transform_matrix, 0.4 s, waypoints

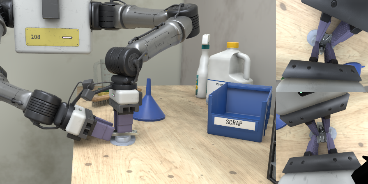R 564 219 26, -9 91 -39, 99 10 0, 26. L 559 261 37, 0 0 -100, -96 -26 0, 19. Camera 1316 222 277, -98 10 -19, 10 99 2
right matrix: -0.040 0.995 -0.093 0.564 0.391 0.101 0.915 0.219 0.920 0.000 -0.393 0.026; gripper: 0.026
left matrix: 0.263 -0.965 0.004 0.559 -0.965 -0.263 0.000 0.261 0.001 -0.004 -1.000 0.037; gripper: 0.019

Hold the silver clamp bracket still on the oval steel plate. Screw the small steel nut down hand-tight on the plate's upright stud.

right matrix: -0.040 0.995 -0.091 0.564 0.391 0.100 0.915 0.219 0.920 0.001 -0.393 0.026; gripper: 0.022
left matrix: 0.927 -0.374 -0.001 0.559 -0.374 -0.927 -0.003 0.262 0.000 0.003 -1.000 0.037
